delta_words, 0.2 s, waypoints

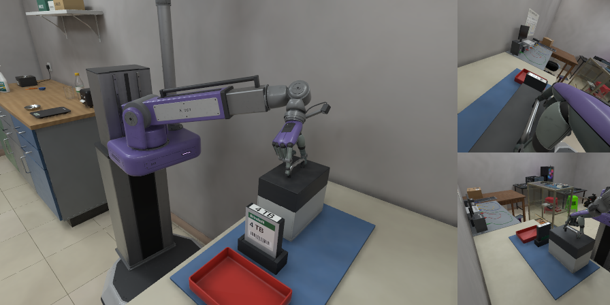R 202 385 727, 22 96 -19, -67 0 -74, 54, tips 15 -3 122, 16 98 120, 7 33 77, -8 29 70, -16 30 61. Camera 1431, 0 42 91, 100 -1 0

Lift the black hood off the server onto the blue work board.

R up 50 tipright 1 close 16t501527500i501476503m500499495r500499493l500501497
